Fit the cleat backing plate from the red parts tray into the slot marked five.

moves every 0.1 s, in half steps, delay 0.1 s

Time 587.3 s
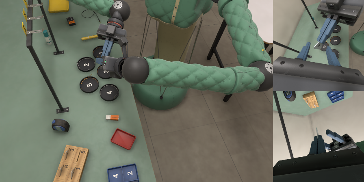C557 R475673397473531409596505474001e388656521 L475672392449559563584549521050e626670379

Re500508498 L498496502486524474500e427456501
L498496502486524474500
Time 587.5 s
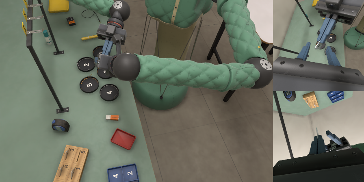C557 R475673397473531409596505474001e388656521 L475672392461566564590542512049e619665379

L498494502486524474500
L498496502485524475485
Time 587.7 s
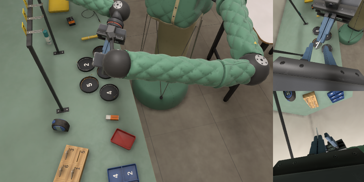C557 R475673397473531409596505474001e388656521 L475672392470571564593536504033e613660379

L498496502485524475500
L499496504486524474500
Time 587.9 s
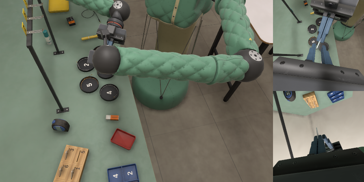C557 R475673397473531409596505474001e388656521 L474672392486578561597524491018e606656380

L501498504487522476500
L501502506488518480500e435474513
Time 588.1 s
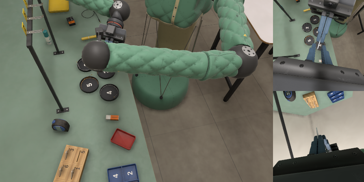C557 R475673397473531409596505474001e388656521 L474672392499581558597515482018e599652381

L504508509491512488500
L504510509496506493500
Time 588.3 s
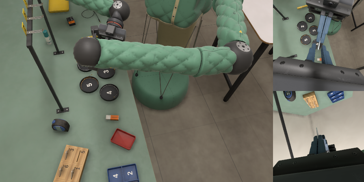C557 R475673397474531409596505474001e388656521 L474673393508583555597507476018e594648383

hold
L503500504
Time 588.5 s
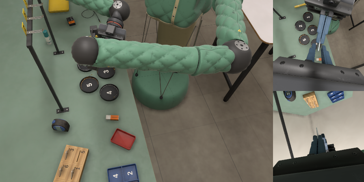C557 R475673397474531409596505474001e388656521 L474674394511583554596505474018e593648383

hold
hold
hold
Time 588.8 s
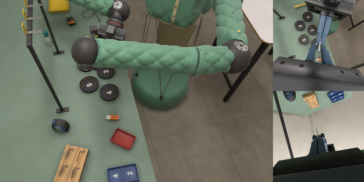C557 R475673397473531409596505474001e388656521 L474674394511583554596505474018e592648383

hold
L506496499
L508496498
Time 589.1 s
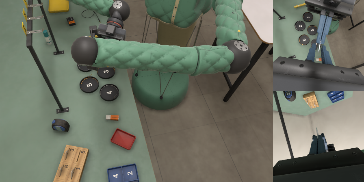C557 R475673397473531409596505474001e388656521 L474674394511583554596505474018e592648383

hold
hold
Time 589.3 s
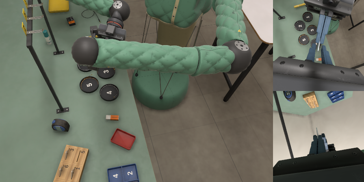C557 R475673397474531409596505474001e388656521 L474674394510583554596505474018e593648383

hold
L500498502
L500498502500500500482
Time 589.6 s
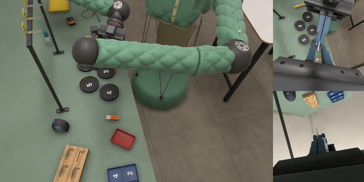C557 R475673397474531409596505474001e388656521 L474674394510583554596505474018e593648383

hold
hold
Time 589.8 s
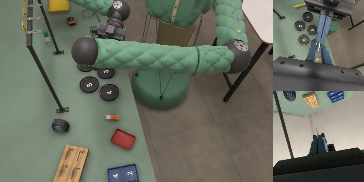C557 R475673397474531409596505474001e388656521 L474674394511583554596505474017e592648383

hold
hold
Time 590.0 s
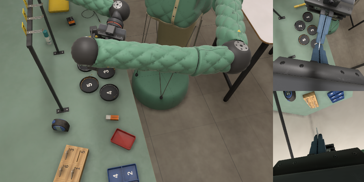C557 R475673397474531409596505474001e388656521 L474674394511583554596505474002e592648383

hold
R504496501500500500519
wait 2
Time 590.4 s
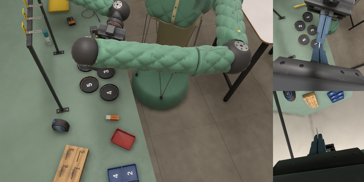C557 R475673397474531409596505474001e388656521 L474674394511583554596505474001e592648383

hold
hold
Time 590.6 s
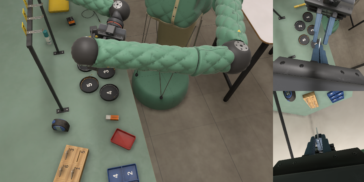C557 R475673397474531409596505474020e388656521 L474674394511583554596505474001e592648383

hold
R506494509 L501490496498500500500
R509490525 L498476482
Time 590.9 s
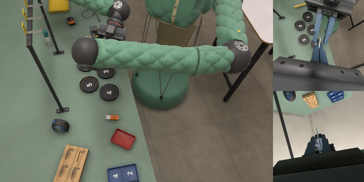C557 R475673397474531409596505474020e388656521 L474674394511583554596505474001e592648383

R507488525 L492486461490500502500
R500492510 L481520439478498504500
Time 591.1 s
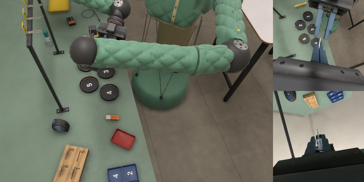C557 R475672399474531409596505474020e388656522 L473672392511584554596504474001e591647383

R491500488 L473552422469496507500e471500508
R488506470e502506491 L470568416465496507500e469500508
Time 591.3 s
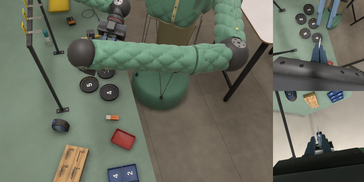C557 R475671400474531409596505474020e387656522 L471675384508589545597504474001e589646384

R490506471 L470570414463496508500
R497500486 L472570416461496508500
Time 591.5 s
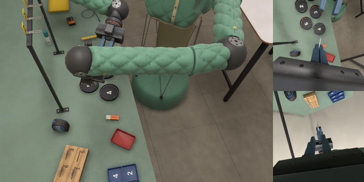C557 R473672396474531409596505474020e388656522 L467683375506594534597503475001e588645384

L472570416461496508500
L471568418461496508500
